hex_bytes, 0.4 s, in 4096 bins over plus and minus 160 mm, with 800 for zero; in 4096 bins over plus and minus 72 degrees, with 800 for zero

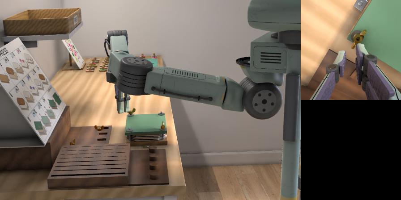R -122 505 1750, 1 100 -1, 55 -1 -83, 17. Base. Camera 587, -1 27 96, 100 3 0

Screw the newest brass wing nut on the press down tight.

AAB81280B80A8046E9FFF8017FD7FF
